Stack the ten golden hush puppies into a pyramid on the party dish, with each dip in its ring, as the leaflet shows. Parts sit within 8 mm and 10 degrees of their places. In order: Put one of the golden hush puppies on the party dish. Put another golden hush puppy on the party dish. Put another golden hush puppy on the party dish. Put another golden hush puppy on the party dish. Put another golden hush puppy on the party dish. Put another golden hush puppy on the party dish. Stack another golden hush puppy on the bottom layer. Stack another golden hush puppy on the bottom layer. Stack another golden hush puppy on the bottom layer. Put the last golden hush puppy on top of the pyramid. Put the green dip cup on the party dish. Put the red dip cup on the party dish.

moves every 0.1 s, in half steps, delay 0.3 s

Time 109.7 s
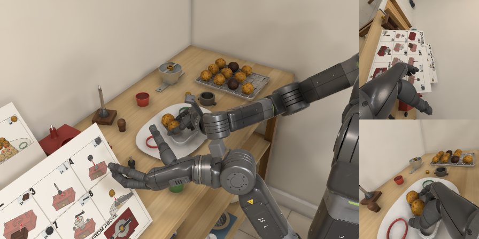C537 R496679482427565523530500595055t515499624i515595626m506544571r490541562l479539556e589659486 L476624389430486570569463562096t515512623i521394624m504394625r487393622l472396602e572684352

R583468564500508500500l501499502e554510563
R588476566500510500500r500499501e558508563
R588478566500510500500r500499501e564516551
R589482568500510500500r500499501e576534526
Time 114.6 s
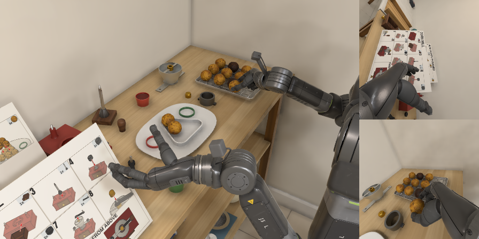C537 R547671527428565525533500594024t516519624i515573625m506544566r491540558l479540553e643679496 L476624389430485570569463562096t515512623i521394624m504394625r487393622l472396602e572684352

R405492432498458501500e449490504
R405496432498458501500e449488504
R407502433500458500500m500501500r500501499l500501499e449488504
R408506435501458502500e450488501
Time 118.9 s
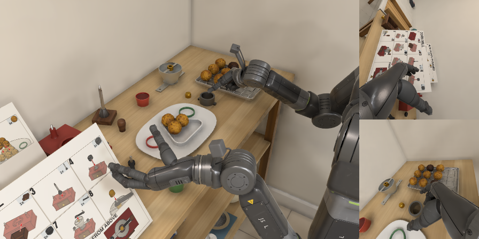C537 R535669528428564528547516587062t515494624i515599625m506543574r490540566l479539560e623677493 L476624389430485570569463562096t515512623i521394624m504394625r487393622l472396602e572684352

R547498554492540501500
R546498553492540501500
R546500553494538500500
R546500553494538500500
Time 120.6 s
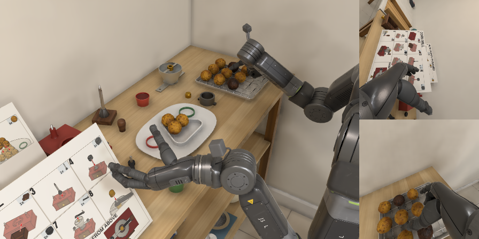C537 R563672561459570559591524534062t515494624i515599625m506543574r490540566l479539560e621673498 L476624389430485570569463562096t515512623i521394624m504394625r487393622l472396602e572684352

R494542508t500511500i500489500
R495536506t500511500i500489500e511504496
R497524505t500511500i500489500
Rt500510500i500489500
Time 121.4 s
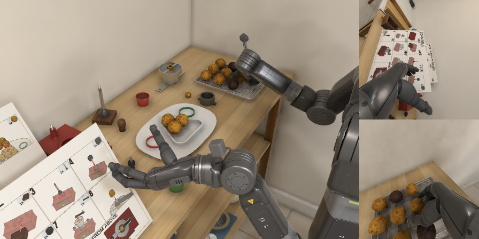C537 R562682563459569559591524534027t515517625i515575626m506543574r490540566l479539560e623675497 L476624389430485570569463562096t515512623i521394624m504394625r487393622l472396602e572684352

R500496500t500506499i501490498m500500497r500500497l500500497
R500482500t500510498i501487497
R497462497500498500500i501489497m500500497r500500497
R486440481502494499500t501514498i502487498m500500497r500500497l501501498 L500498500
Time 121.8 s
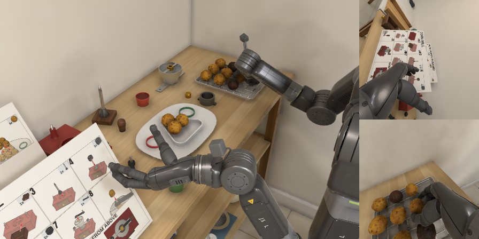C537 R562682563459570559591524534026t515517624i515573626m506543574r490540565l479539559e623675496 L476624389430485570569463562096t515512623i521394624m504394625r487393622l472396602e572684352

R473426460502490499500m500500497r500500497l501501498
R457426436504482501500m500500497r500500497l501501498
R447438420504474501500m500500497r500500497l500500498e462500472
R440454410504470499500e463506455
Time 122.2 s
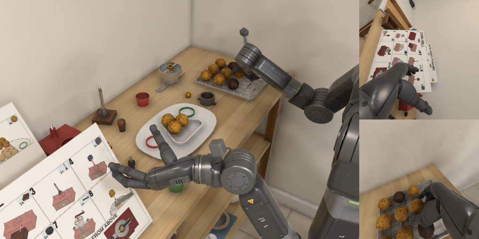C537 R559672559457569558590524537025t515518624i515572626m507543569r490540562l479540556e619673497 L476624389430485570569463562096t515512623i521394624m504394625r487393622l472396602e572684352

R439466406506470498500t501512498m500500497r500501497l500500498e463506451
R436474403506470500500e470502457
R436482403506468500500
R436486403504468501500m500501498r499501498l500501498
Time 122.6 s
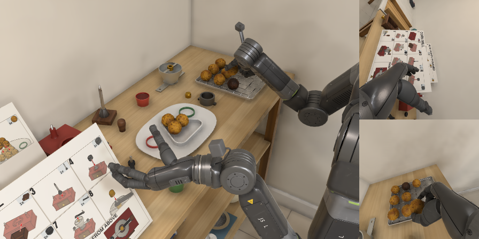C537 R548662542447568551581522554024t515518624i515572626m507543566r490540559l479540553e611673490 L476624389430485570569463562096t515512623i521394624m504394625r487393622l472396602e572684352

R434492404506468500500
R433498402504468501500e479496481
R433504402504468499500m500501499r500502499e481490500
R436510405504470499500e482486508
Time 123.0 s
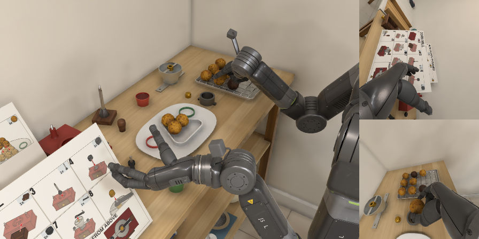C537 R534659522437566542568520571025t515518624i515572626m507544564r490541556l478541551e607674482 L476624389430485570569463562096t515512623i521394624m504394625r487393622l472396602e572684352

R436516405504470499500e482484508
R437524407504468501500e482484510
R438534411504468501500e482486510
R445550419504472499500e485490505
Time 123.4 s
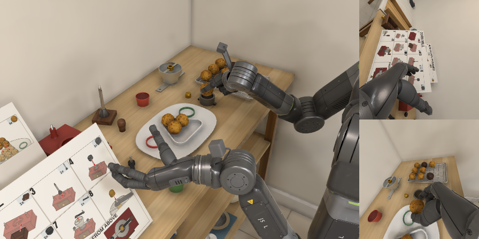C537 R521661502431565530552516584025t515518624i515572626m507545563r490543555l478542551e602671482 L476624389430485570569463562096t515512623i521394624m504394625r487393622l472396602e572684352

R453560431502478499500e488490508
R469564455500486500500e499496504
R485560478e508506499
R496550495
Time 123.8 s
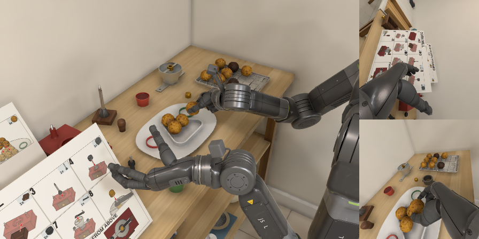C537 R510670484426565519536513593025t515518624i515572626m507545563r490543555l478542551e599669484 L476624389430485570569462562096t515512623i521394624m504394625r487393622l472396602e572684352

R502536499500498500500
R503524501
R503518501
R501510504
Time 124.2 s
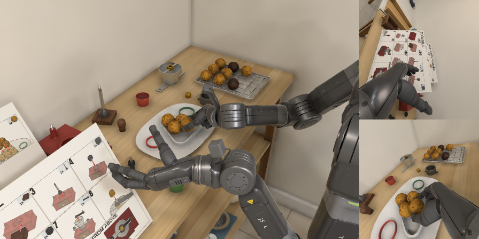C537 R507680481426564517533513594025t515518624i515572626m507545563r490543555l478542551e601670483 L476624389430486570569463562096t515512623i521394624m504394625r487393622l472396602e572684352

hold
R501502502
hold
hold
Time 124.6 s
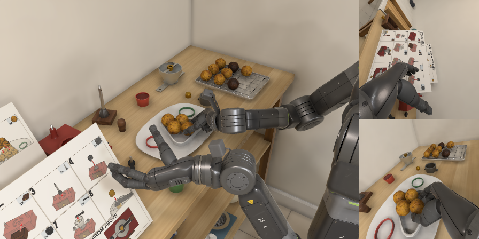C537 R507683481425564517532513594025t515518624i515571626m507545563r490543555l478542551e602671483 L476624389430485570569463562096t515512623i521394624m504394625r487393622l472396602e572684352

R501500502t500506499i500494499
R501498502t499500500i499500500
Rt500499500i500501500
Rt500499500i501502500
Rt500498500i501502500
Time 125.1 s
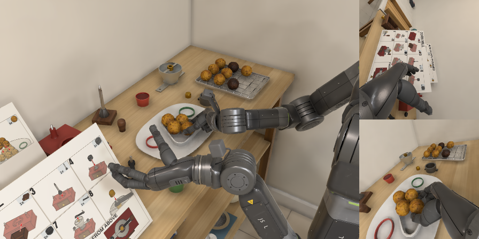C537 R507683481425564517532513594026t516517624i515572626m507545563r490543555l478542551e602671483 L476624389430485570569463562096t515512623i521394624m504394625r487393622l472396602e572684352

R501498502t500498500i500503500
R501496502t500492500i500510500m500499504r500498504l500500502
R501490502t500488500i500514500m500499506l500499503
R501476502t500484500i500517500r500498507l501498506
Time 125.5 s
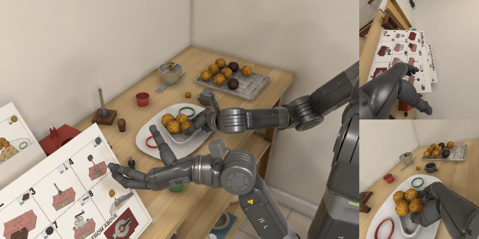C537 R507683481425565517532513594030t516515625i516575626m507545563r490543555l478542551e602671483 L476624389430485570569463562096t515512623i521394624m504394625r487393622l472396602e572684352

R504464507t499483499i499517499m500500506r500500504l500499503
R522460531500502500500t499489499m500500506r500500503e507494527
R544462559500506500500t500495500r500500502l500500502e527498546
R562470583500510500500r500500502e543502558
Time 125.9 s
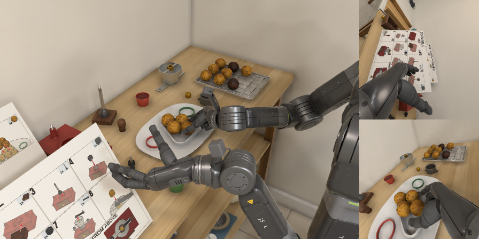C537 R508679481425565517532513594055t516499625i515594626m507544569r490541562l479540556e601670483 L476624389430485570569463562096t515512623i521394624m504394625r487393622l472396602e572684352

R569478591500512500500r500500502e551506555
R568484596500516500500t500501500r500500502l500500502e552504553
R568484594500518500500e554504546
R568486594500518500500r500499501e557512526
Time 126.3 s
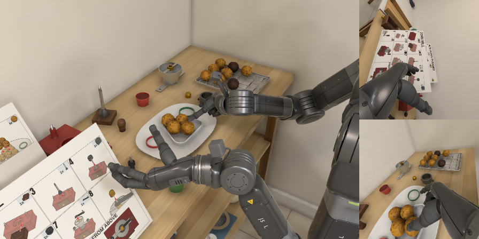C537 R518673495427565521537513592063t515494624i515599625m507544574r490541564l478540558e608670493 L476624389430485570569463562096t515512623i521394624m504394625r487393622l472396602e572684352

R570490593500516500500r500499501e560514523
R570492595500516500500l501499501e560506529
R571490597500518500500e558496538
R568492596500518500500e558492538
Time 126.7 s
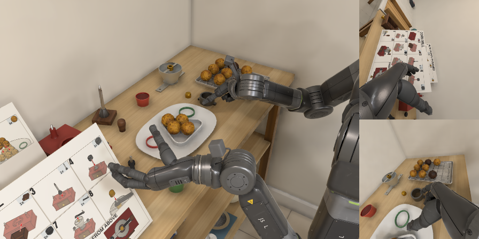C537 R531670514429565529547513587062t515494624i515599625m507544574r490540566l478540559e619672500 L476624389430485570569463562096t515512623i521394624m504394625r487393622l472396602e572684352

R568494596500518500500e560490536
R568496596500516500500e559488534
R568496596502516499500e558486532
R568498596502516499500e558484530
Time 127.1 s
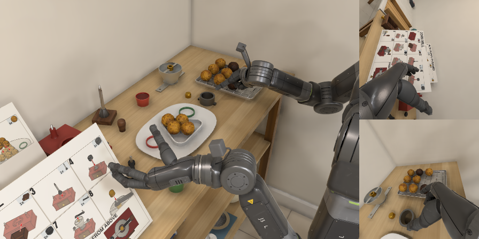C537 R545669533433565536557514581062t515494624i515599625m507544574r490540566l479539560e631671507 L476624389430485570569463562096t515512623i521394624m504394625r487393622l472396602e572684352

R566498596500518500500e555482527
R566502595500518500500e552482525
R563504593500516500500e551482522
R558508584500512500500e548482518
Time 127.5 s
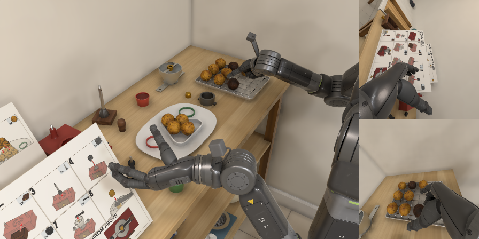C537 R559669553437564544566513574062t515494624i515599625m507544574r490540566l479539560e642668513 L476624389430485570569463562096t515512623i521394624m504394625r487393622l472396602e572684352

R548510573500508500500
R533516552
R519516532
R507510515
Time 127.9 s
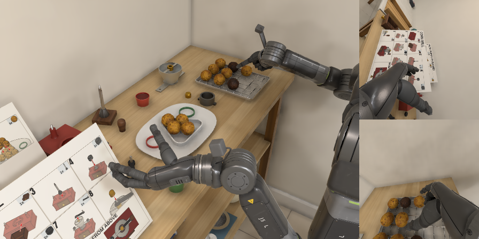C537 R570670570441564549572514569062t515494624i515599625m507544574r490540566l479539560e652664517 L476624389430485570569463562096t515512623i521394624m504394625r487393622l472396602e572684352

hold
hold
hold
R496512501t500506500i501494500
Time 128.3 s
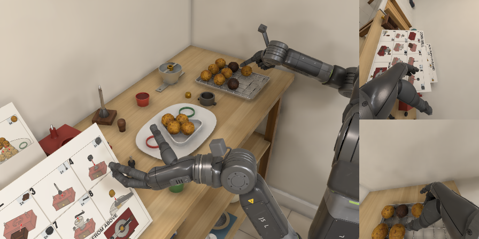C537 R572672575441564549572513568062t515494624i515599625m507544574r490540566l479539560e654664517 L476624389430485570569463562096t515512623i521394624m504394625r487393622l472396602e572684352

R494526502t500512500i501488500
R493538504t499512500i500488500
R491540505t500511500i500488500e499506492
R494536506t500512500i500487500e498504494
R495526504t500512500i500488500e499504496
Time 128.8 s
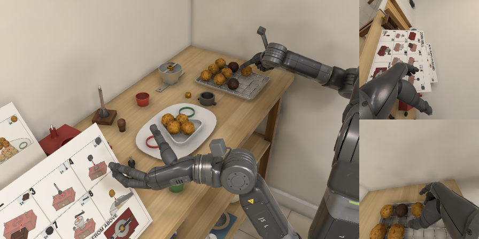C537 R572677575441564549572513568047t515504625i515589625m507544574r490540566l479539560e654665516 L476624389430485570569463562096t515512623i521394624m504394625r487393622l472396602e572684352

Rt500510500i500488500
Rt500509500i500489500
Rt500498500i500499500
Rt500502499i500496499r500500499l500500499
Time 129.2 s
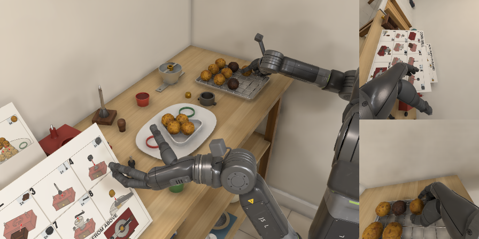C537 R571682576441564549572513568028t515517625i515575625m507544574r490540566l479539560e654666515 L476624390430486570569463562096t515512623i521394624m504394625r487393622l472396602e572684352

Rt500507498i501492498m500500497r500500497l500500497
R498496501t500510498i501490498l501500497
R498484501m500500497r500500497
R497466497t501512499i501488498m500500497r500500497l501501497
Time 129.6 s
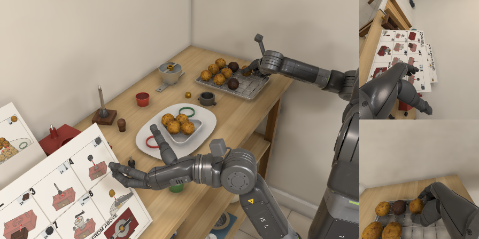C537 R571682576441564549572513568027t515517624i515573625m507544573r490540565l479539559e654666515 L476624390430485570569463562096t515512623i521394624m504394625r487393622l472396602e572684352

R487442479502494499500m500500497r500500497
R473430460503486497500m500500497r500500497e486488515
R462436447506476494500m500500497r500500497l500500498e488486516
R458450442508468491500e496486514
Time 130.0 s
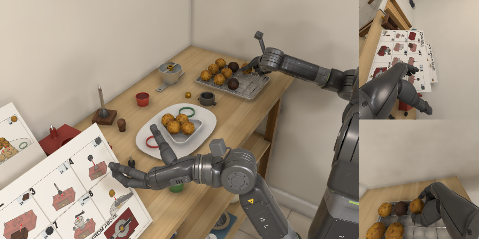C537 R570677575441564549571513569025t515518624i515572625m507544569r490540561l479540555e653665516 L476624390430485570569463562096t515512623i521394624m504394625r487393622l472396602e572684352

R458464440508464491500m500500497r500501497l500500498e503490510
R460470441508462493500e505490509
R460478441508462493500m500500497l500501499e505492509
R458480442508460493500
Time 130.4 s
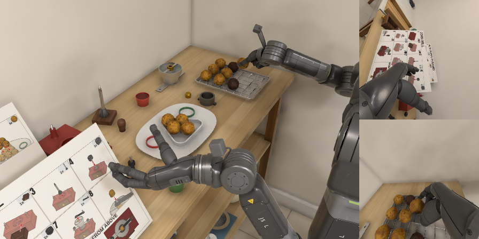C537 R562666563436565540557506582025t515518624i515572625m507544566r491540559l479540553e651662519 L476624389430485570569463562096t515512623i521394624m504394625r487393622l472396602e572684352

R456482441508460493500m500501498r499501499l500501499
R456482441508460491500
R458486440508462491500
R458486440508462493500r500502499l500501499e489488512
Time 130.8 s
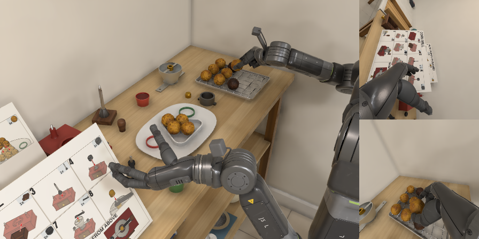C537 R554662551430567526534499594025t515518624i515572625m507544563r490541557l479541552e651661520 L476624389430485570569463562096t515512623i521394624m504394625r487393622l472396602e572684352

R456488441508462493500
R456488441508462493500
R456492441508462491500
R456494441508460491500
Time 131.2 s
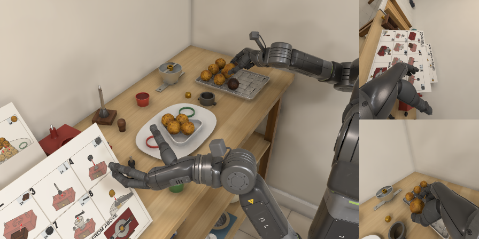C537 R546660539429570512508492599025t515518624i515572625m507545562r490543556l478542551e649659522 L476624389430485570569463562096t515512623i521394624m504394625r487393622l472396602e572684352

R456494441508460491500e478488509
R456494441506462494500e476488510
R456496441506462494500
R456498441508462493500
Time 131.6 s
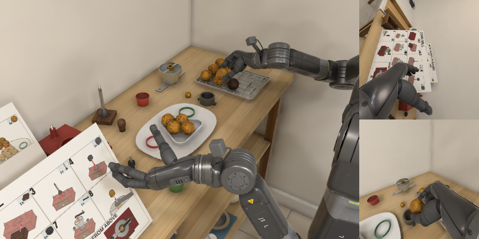C537 R537659526432574497481487597025t515518624i515572625m507545562r490543556l478542551e644658523 L476624389430485570569463562096t515512623i521394624m504394625r487393622l472396602e572684352

R455498439508462493500
R455498439508462491500
R455500439508462491500
R453500439508460493500e458484505
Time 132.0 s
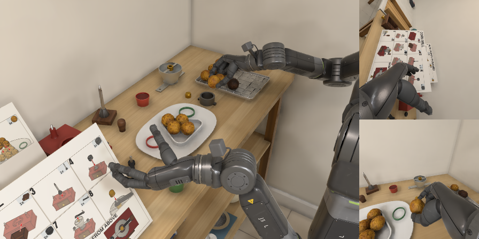C537 R528659514438577484456483588025t515518624i515572625m507545562r490543556l478542551e638657524 L476624389430485570569463562096t515512623i521394624m504394625r487393622l472396602e572684352

R454504441508462493500e458482505
R456506441508462493500
R455508439508462491500
R455510439508462491500
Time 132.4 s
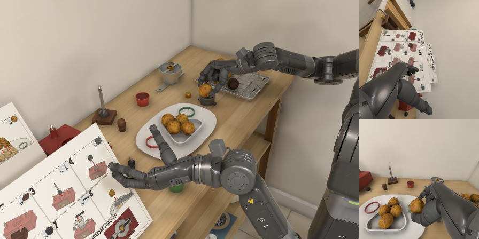C537 R520660501449582474434481573025t515518624i515572625m507545562r490543556l478542551e629654525 L476624389430485570569463562096t515512623i521394624m504394625r487393622l472396602e572684352

R455512439508462493500
R456516441508462493500
R455520439508462493500
R453528437506464492500
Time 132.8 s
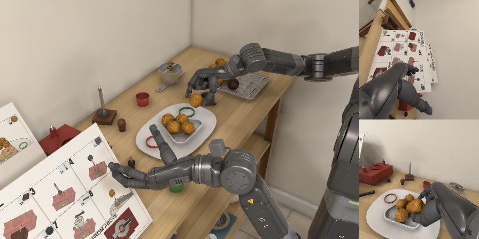C537 R511662489461586467417482552025t515518624i515572625m507545562r490543556l478542551e619651523 L476624389430486570569463562096t515512623i521394624m504394625r487393622l472396602e572684352

R458540440505470494500
R465546450503480497500
R480544469502490499500e479508481
R491534484
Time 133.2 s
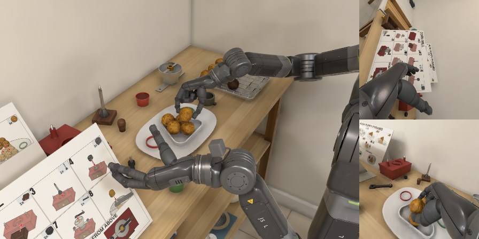C537 R503668476474589463406485530025t515518624i515572625m507545562r490543556l478542551e608649519 L476624389430486570569463562096t515512623i521394624m504394625r487393622l472396602e572684352

R499518496
R502506499500500500500
hold
hold
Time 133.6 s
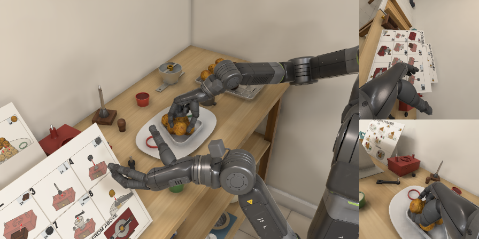C537 R500676472476590463404485525025t515518624i515572625m507545562r490543556l478542551e605651516 L476624389430486570569463562096t515512623i521394624m504394625r487393622l472396602e572684352

hold
hold
hold
R504496501
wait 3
R501510502
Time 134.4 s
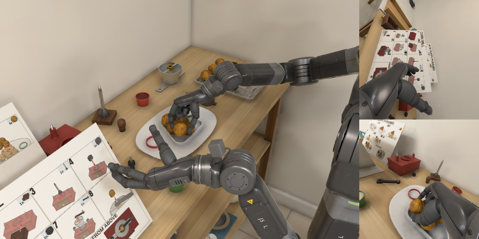C537 R500676472477590463404485525025t515518624i515572625m507545562r490543556l478542551e606651516 L476624389430485570569463562096t515512623i521394624m504394625r487393622l472396602e572684352

R502522499
R502528499
R502524499
R500518500
R502514499
